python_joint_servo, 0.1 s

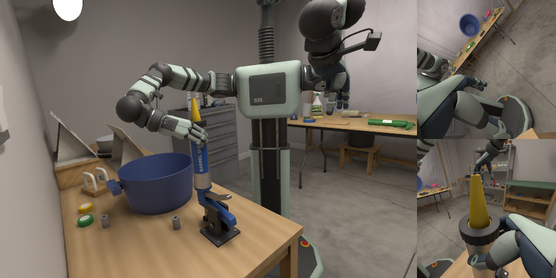R joints 111 39 37 66 -20 -84 -35, 492 -194 293, -70 32 -64, 41 91 0, 46, tips 12 8 104, 17 66 105, 3 67 105, -10 64 102. L joints 130 -6 4 59 -39 -110 -161, 504 160 359, -1 -1 -100, 87 -49 -1, 81, tips 13 11 103, 20 -89 104, 5 -89 105, -8 -34 56. Torso joints 761. Base. Camera 1052 17 433, -92 -29 -24, -28 96 -10
right.servo_j([1.935, 0.681, 0.645, 1.157, -0.351, -1.459, -0.604])
right.gripper.move(0.046)
right.move_thumb(0.012, 0.008, 0.104)
right.move_index(0.017, 0.066, 0.105)
right.move_middle(0.003, 0.067, 0.105)
right.move_ring(-0.010, 0.064, 0.102)
left.servo_j([2.274, -0.096, 0.078, 1.031, -0.679, -1.925, -2.815])
left.gripper.move(0.081)
left.move_thumb(0.013, 0.011, 0.103)
left.move_index(0.020, -0.089, 0.104)
left.move_middle(0.005, -0.089, 0.105)
left.move_ring(-0.008, -0.034, 0.056)
torso.move(0.761)
base.move(0.000, 0.000, 0.000)

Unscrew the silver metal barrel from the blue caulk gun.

right.servo_j([1.848, 0.603, 0.715, 1.008, -0.370, -1.660, -0.647])
right.gripper.move(0.031)
right.move_thumb(0.013, 0.028, 0.102)
right.move_index(0.017, 0.051, 0.102)
right.move_middle(0.004, 0.057, 0.103)
right.move_ring(-0.010, 0.058, 0.101)
left.servo_j([2.280, -0.098, 0.080, 1.040, -0.680, -1.922, -2.811])
left.move_thumb(0.013, 0.010, 0.103)
left.move_middle(0.006, -0.090, 0.105)
left.move_ring(-0.008, -0.033, 0.056)
